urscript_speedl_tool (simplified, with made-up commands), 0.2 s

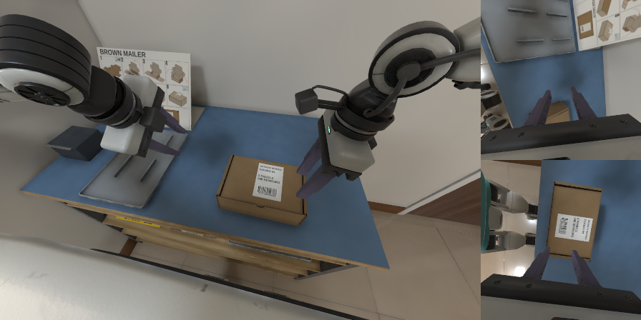R 147 320 202, -13 99 3, 23 0 97, 55. L -164 287 303, 12 86 49, 20 -50 84, 50. Base. Head 12 50. Camera 478, 0 77 64, 100 0 0

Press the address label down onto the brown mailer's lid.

right: speedl(in_tool([-0.187, -0.035, -0.111, 0.00, 0.26, 0.00]), a=5)
right: rq_move(121)
left: speedl(in_tool([0.000, 0.000, 0.000, 0.00, 0.00, 0.00]), a=5)
left: rq_move(155)
set_base([0.000, 0.000, 0.00])
set_head([0.00, 0.00])
